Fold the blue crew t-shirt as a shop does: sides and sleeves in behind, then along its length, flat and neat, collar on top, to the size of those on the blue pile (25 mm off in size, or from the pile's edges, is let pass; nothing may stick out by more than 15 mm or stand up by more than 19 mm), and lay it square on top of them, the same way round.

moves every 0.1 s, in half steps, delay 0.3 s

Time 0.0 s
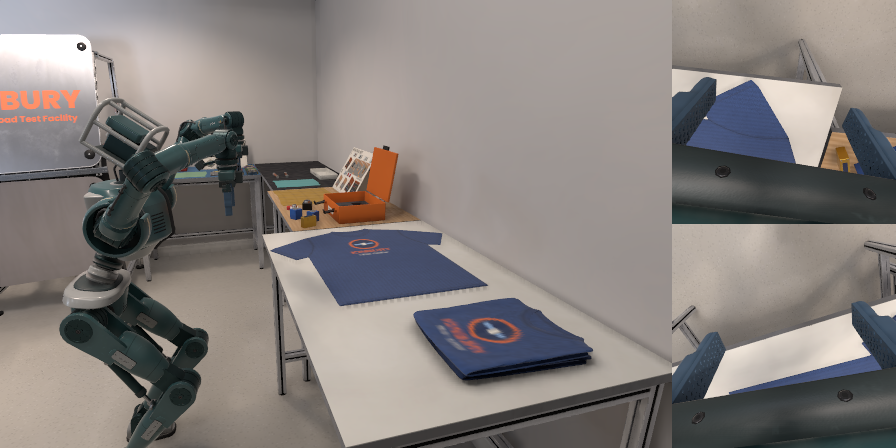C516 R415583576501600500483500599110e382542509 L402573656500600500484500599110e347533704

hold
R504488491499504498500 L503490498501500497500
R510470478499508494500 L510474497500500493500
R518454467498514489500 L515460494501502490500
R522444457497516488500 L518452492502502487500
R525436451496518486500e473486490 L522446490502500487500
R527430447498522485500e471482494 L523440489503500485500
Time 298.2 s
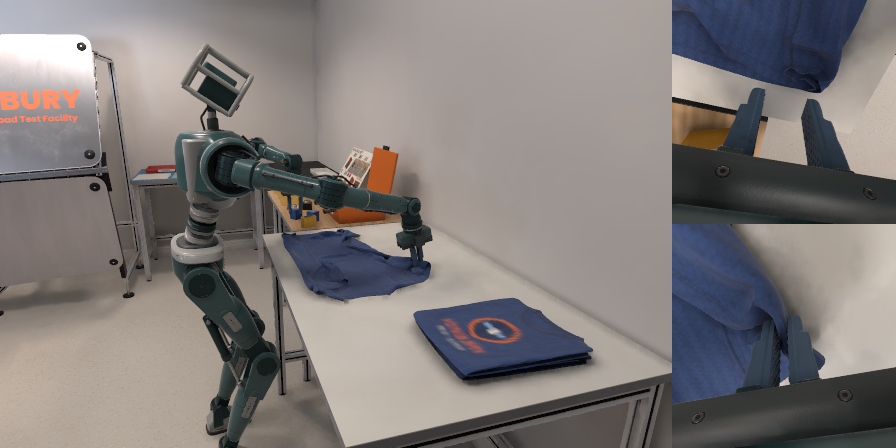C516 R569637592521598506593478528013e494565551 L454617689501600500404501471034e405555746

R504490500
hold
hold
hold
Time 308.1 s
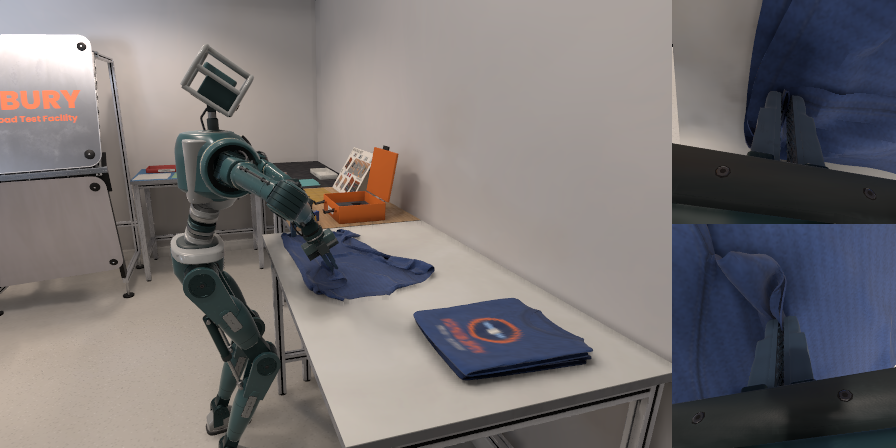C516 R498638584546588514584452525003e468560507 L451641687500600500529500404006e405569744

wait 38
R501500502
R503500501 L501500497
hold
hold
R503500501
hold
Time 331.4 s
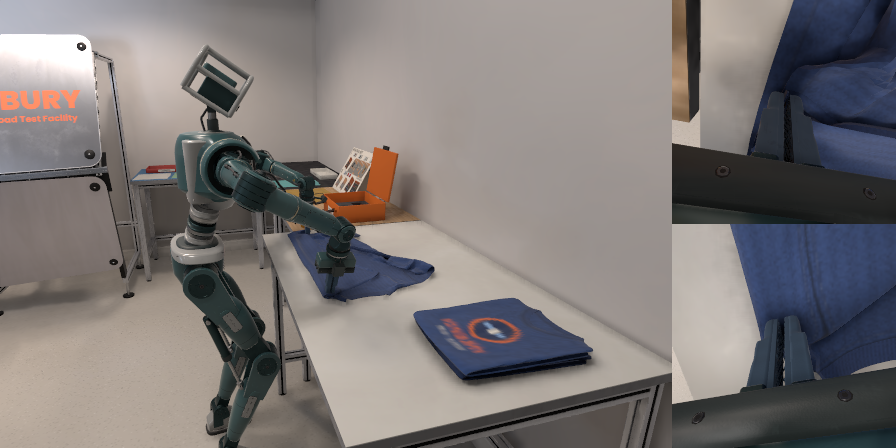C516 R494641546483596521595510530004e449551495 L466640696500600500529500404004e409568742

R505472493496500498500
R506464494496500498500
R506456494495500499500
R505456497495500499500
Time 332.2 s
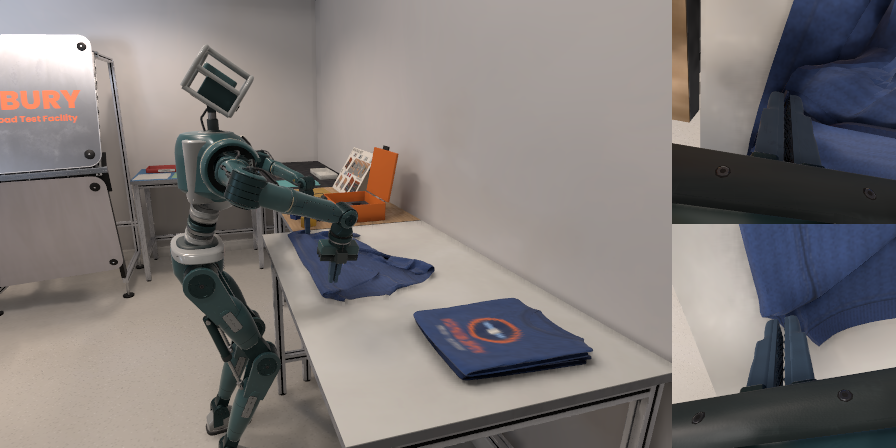C516 R496629542485597517595509529004e445549494 L466640696500600500529500404004e409568742

hold
hold
L500500500500500500532
L500502500
hold
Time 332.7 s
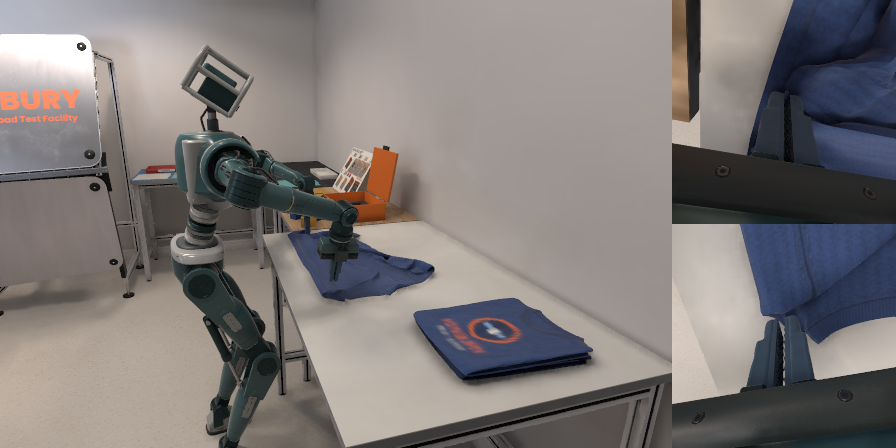C516 R496629542485597516595510529004e445550494 L466640696500600500529500404004e409568742

hold
hold
hold
hold
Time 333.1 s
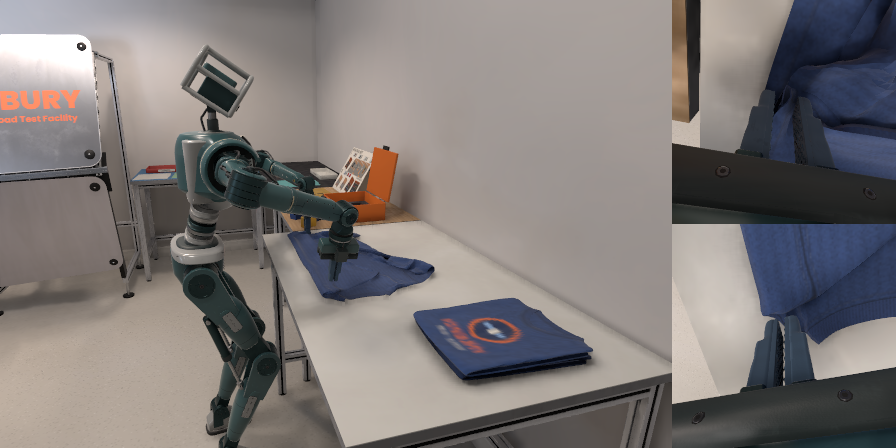C516 R496629542485597516595510529004e445550494 L466640696500600500529500404022e409568742

hold
L500502500
hold
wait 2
R504492507499500498534 L500486500
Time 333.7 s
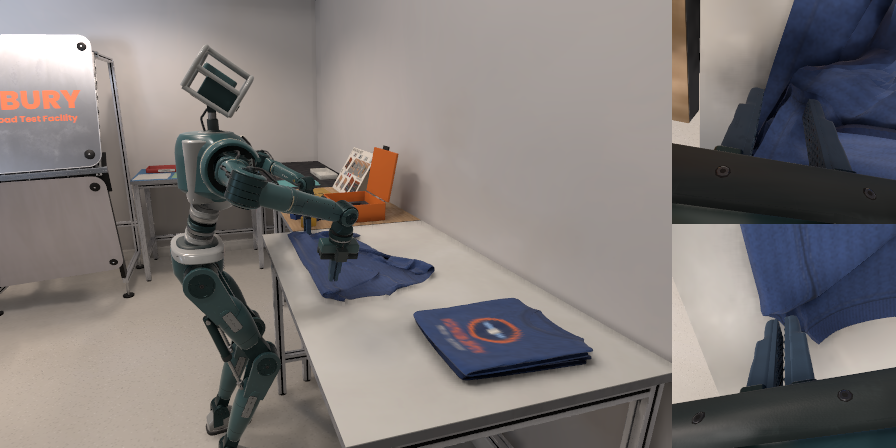C516 R496629542485597516595510529004e445550494 L466641696500600500529500404036e409568742

R510486513497500495500 L502472499
R515484517497500495500 L503468501
R519486521497500495500 L503470501
R524486525497500495500 L503474498
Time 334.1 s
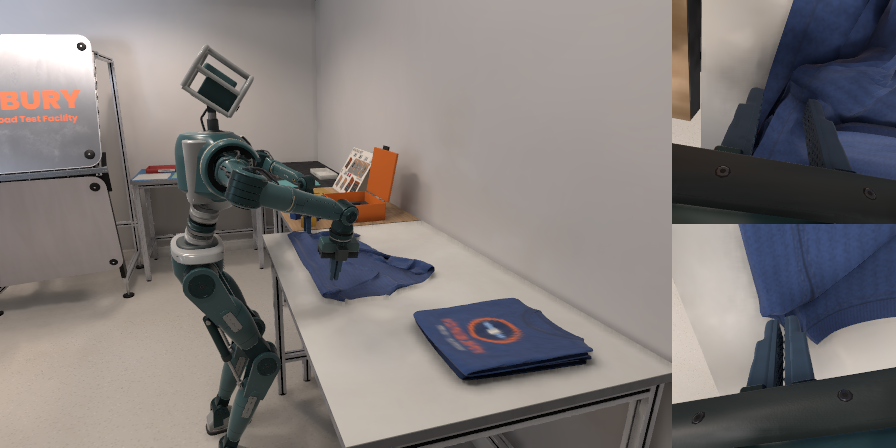C516 R496628543486598516595509529008e445550494 L466639696500600500529500404036e409568742

R526486529497500495500 L505476497
R532486532496500493500 L506478499
R538486538496500493500 L509480499500498500500
R546488543496500493500e551504524 L512484500500496500500
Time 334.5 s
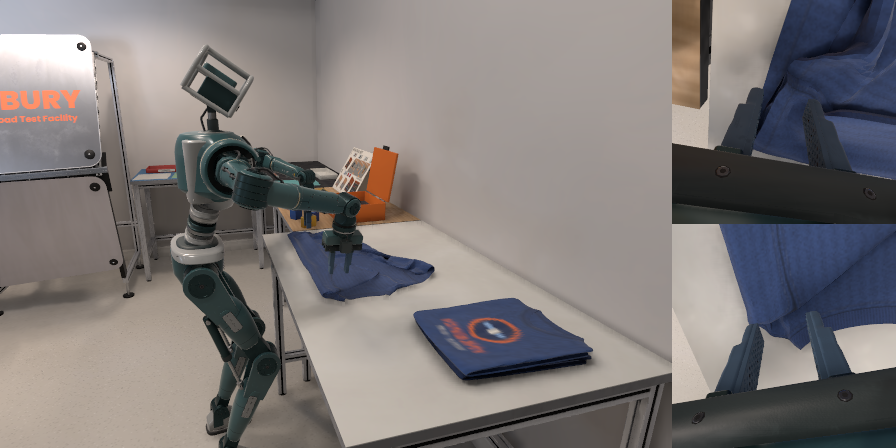C516 R501625548489599513596506529038e449550495 L467633696500600500529500404036e409565743

R553490548497500490500e558502531 L515484498500494500500
R561490557497500490500e564502539 L518486499499492498500
R568490562495500491500 L520488498501492497500
R576490567495500491500 L522488499501492497500
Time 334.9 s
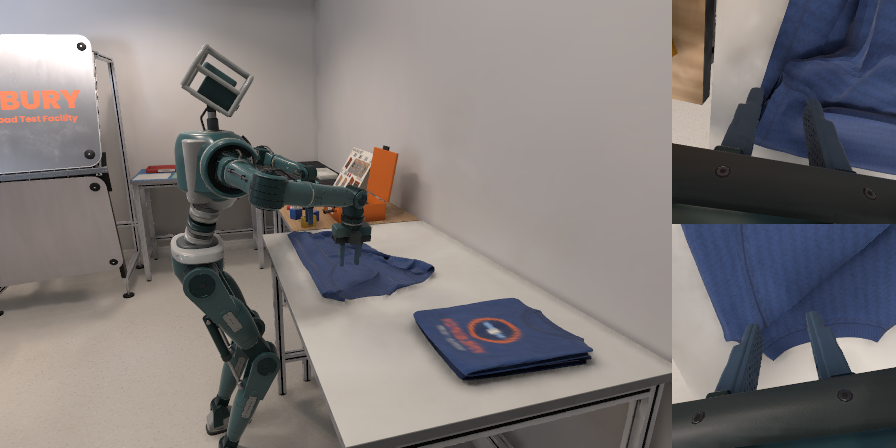C516 R511621558496599510596501529038e461552501 L469628696500600500531500405036e411563742

R573490566495500491500 L522490499501492497500
R545494541 L515494498500494500500
R515498514500500496500
hold
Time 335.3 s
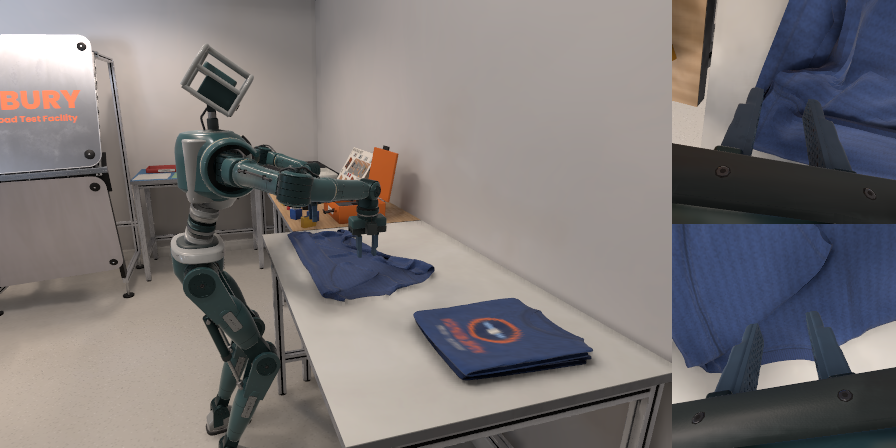C516 R525620571501600507596497529038e472553510 L473626695502600501536500407036e413562741

hold
R507500505 L499502498500490500497
R513502511 L497504495500478500500
R517502513499500498500 L495504491500474500500
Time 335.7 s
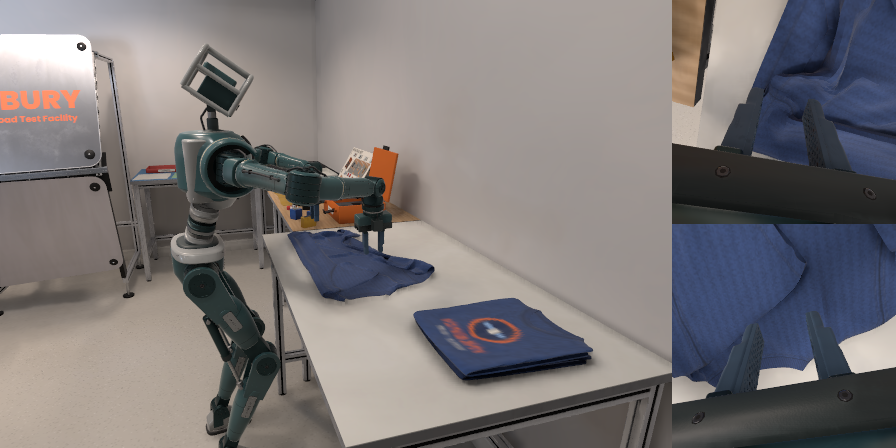C516 R529619574503600506596495529038e477553515 L474625695502600501538500408036e415562741

R518502515 L495504491500472500500
R521502516501500497500 L497504490500470500500
R521502516501500497500 L497504490500468500500
R522502515500500496500 L496504489498466501500e502502499
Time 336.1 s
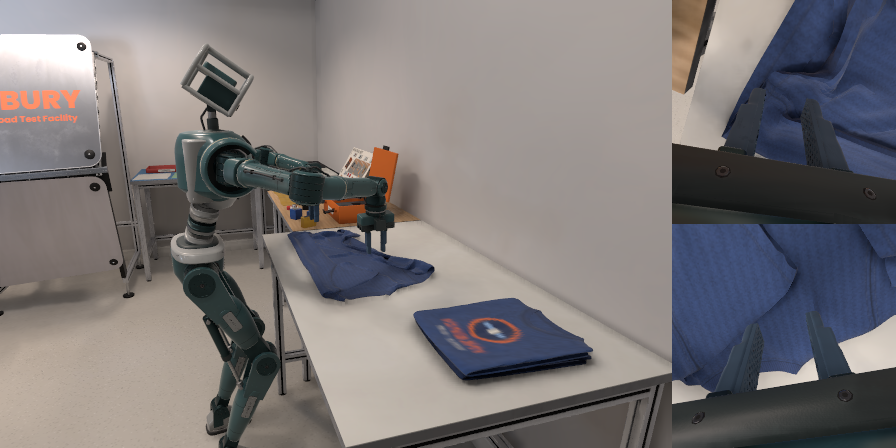C516 R532619577504600506596494529038e480554518 L474626694502600501554500416033e415563740

R522502517 L494506490498466501500e502500499
R522502517499500498500 L494506490500466500500
R524502518499500498500 L496506489500464500500
R524502518500500496500 L496504489500464500500
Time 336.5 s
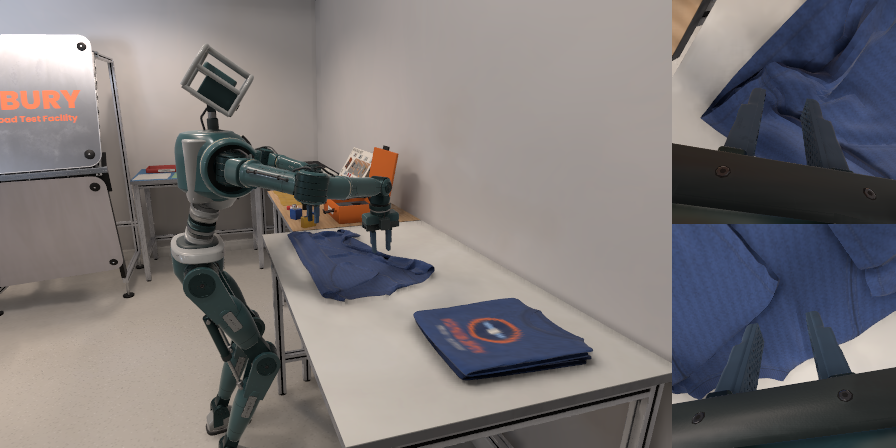C516 R536620580506600506595492529038e482554521 L473627692501600500571500430033e415564740

R524502518 L496504489500464500500
R524502518 L495504487500462500500
R524504518498500497500 L496504489500462500500
R524504518e515496526 L494506490498464501500
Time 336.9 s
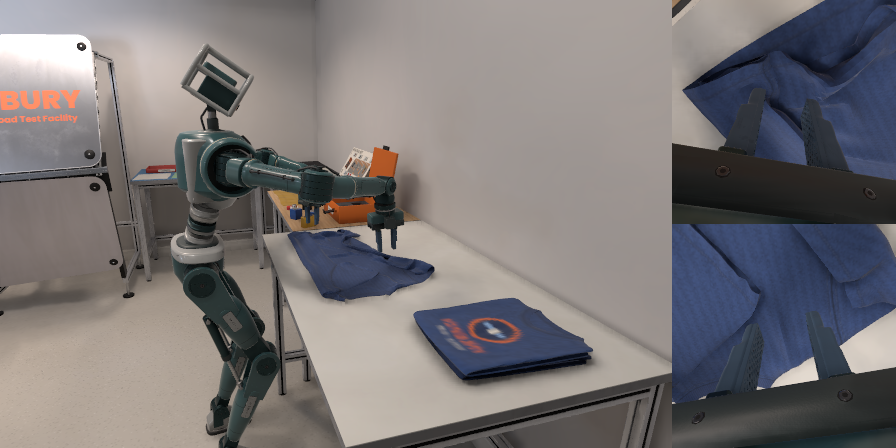C516 R541620584508600505595491529038e485555526 L472628689501600501587500451033e416565739

R523502516500502496500 L494506490498466501500
R524500518 L496504489500466500500
R522502517501500497500 L496504489500466500500
R522502517 L496504489500466500500e503498498
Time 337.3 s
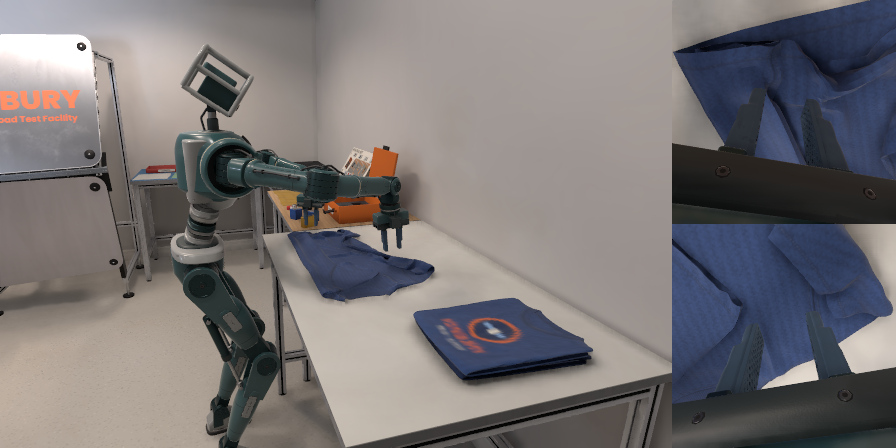C516 R547621588510599505595489529038e489555531 L470629687500600500597500478033e416567739

R521502516498500497500 L494504490500468500500e502498499
R521502516 L495504491500470500500
R518502515501500497500 L497504490500470500500
R518502515501500497500 L497504490500472500500
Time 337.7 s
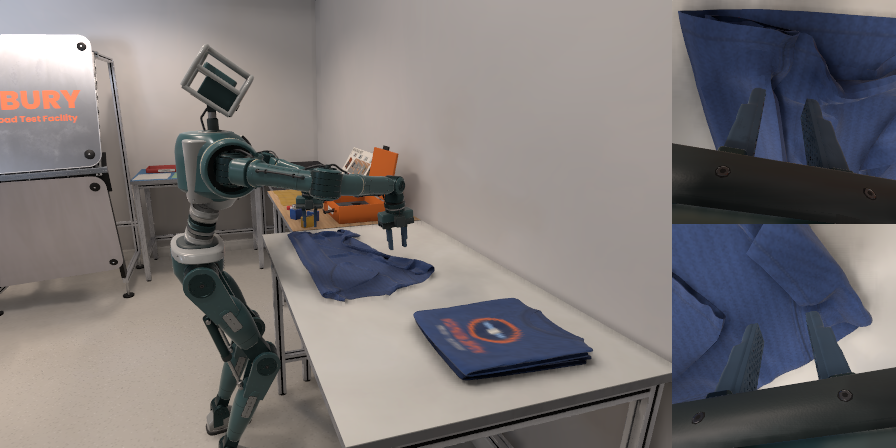C516 R552621592512599504595487528038e492555538 L469630684500600500600500506033e417568738

R516502512 L496504493500476500500
R508500507 L498502497500486500500
hold
R502500499
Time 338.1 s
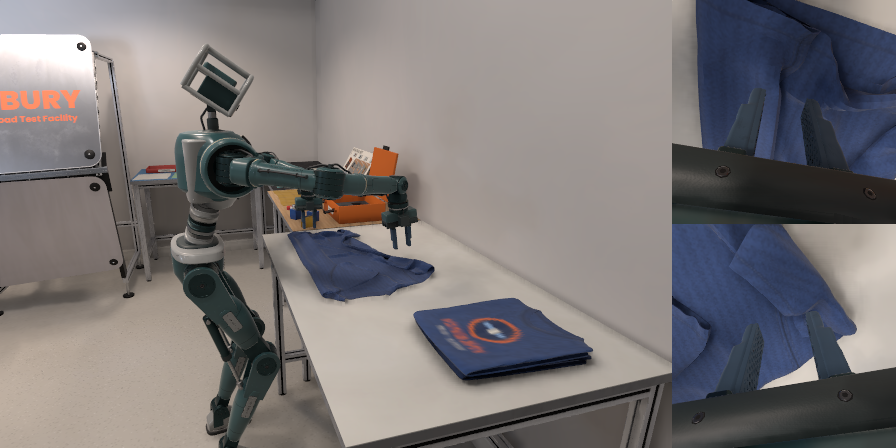C516 R555622595514599504595486528038e493556541 L469631682500600500597500525033e418570737

hold
hold
L501506495
L502512487
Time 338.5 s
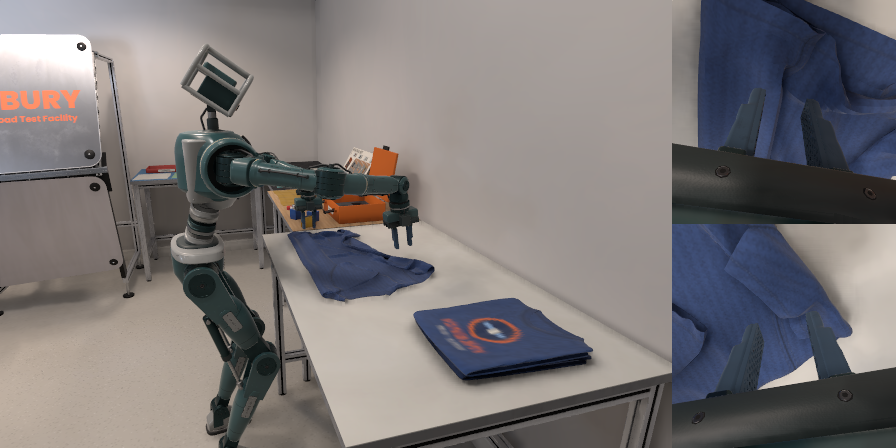C516 R556622595514599504595486528038e494556543 L469631682500600500596500529033e418570737

L503518482
L505520481
L506522478
L506522478
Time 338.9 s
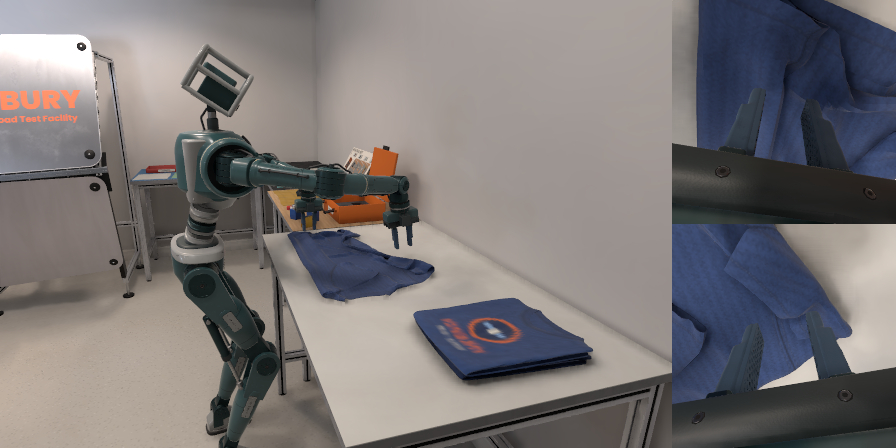C516 R556622596514599504595486528038e494556543 L469633680500600500596500529033e418571736

L503518482
L504514486
L502508492
hold
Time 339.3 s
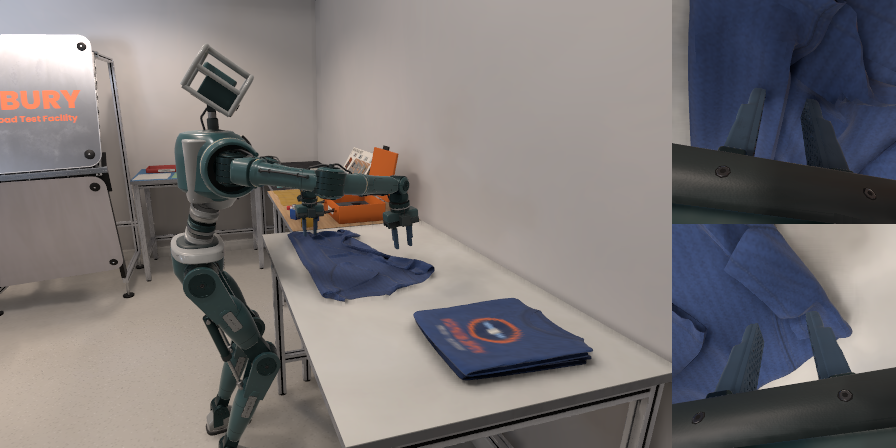C516 R556622595514599504595486528038e494556543 L470638675500600500596500529033e422575732

hold
hold
L500500500500500500468
hold
hold
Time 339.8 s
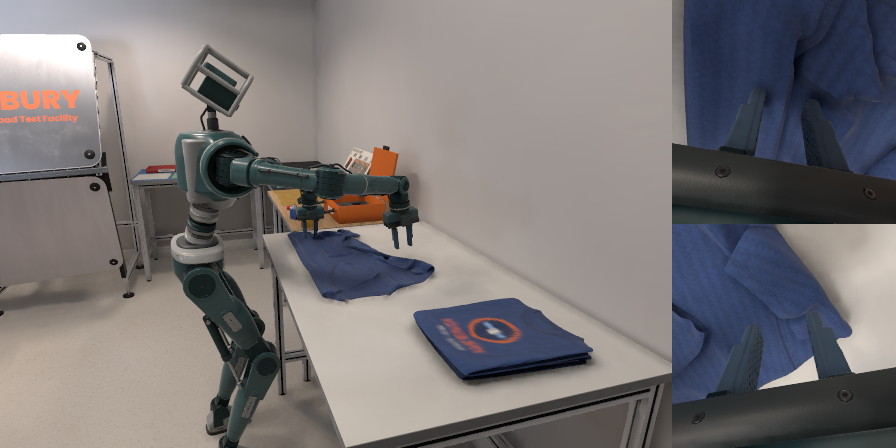C516 R556622596514599504595486528038e494556543 L470639674500600500596500529033e423575732

hold
hold
hold
hold
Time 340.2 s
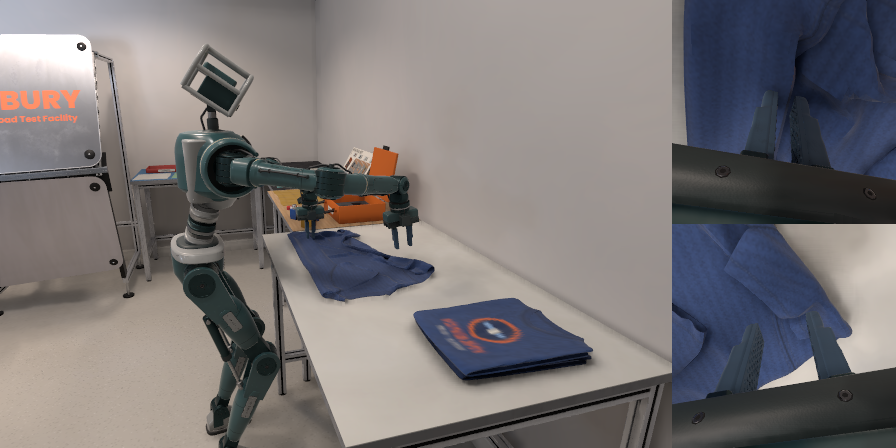C516 R556622595514599504595486528038e494556543 L470639674500600500596500529004e423575732

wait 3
L501496502
L503490501
L503486501
L504484500
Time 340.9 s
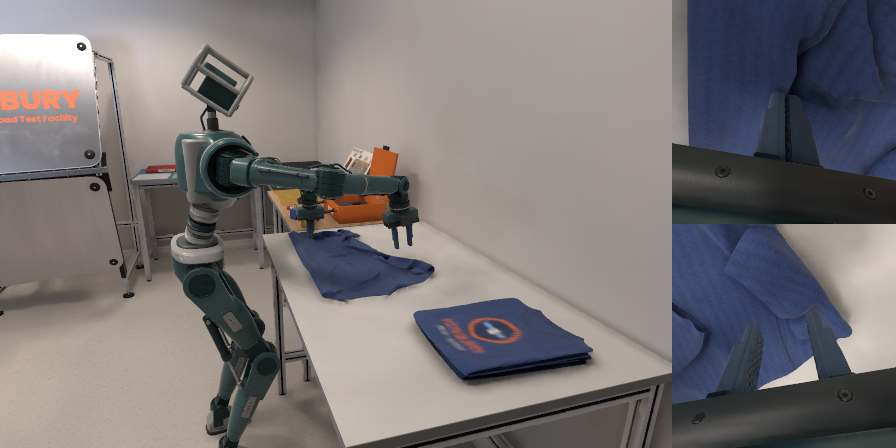C516 R556622595514599504595486528038e494556543 L471638674500600500596500529002e423575732

L505484501
L505484501
L504486502
L503490501
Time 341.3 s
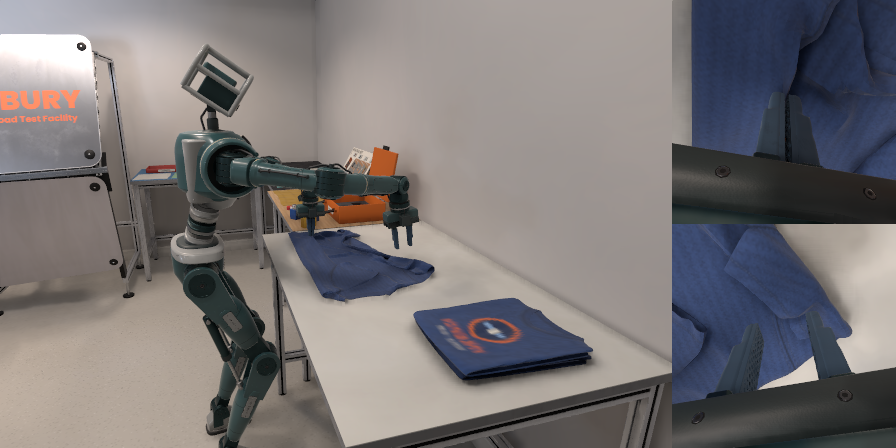C516 R556622595514599504595486528038e494556543 L471635674500600500596500529002e423574732

hold
hold
hold
hold
